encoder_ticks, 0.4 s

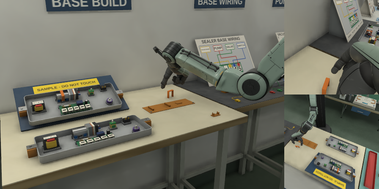R joints 3 28 82 -43 -90 104, 733 -185 83, 48 -14 -86, -26 -97 2, 46, tips 20 12 148, 19 100 150, 8 53 89, -13 48 80. Torso joints 661. Base. Camera 140 917 439, 54 -78 -31, -82 -57 -2
2081,2370,2984,1557,1029,3233,46,20,12,148,19,100,150,8,53,89,-13,48,80,661,0,0,2048

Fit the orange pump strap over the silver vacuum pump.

2088,2373,2975,1557,1036,3233,45,20,14,148,19,100,150,8,53,89,-13,48,80,661,0,0,2048
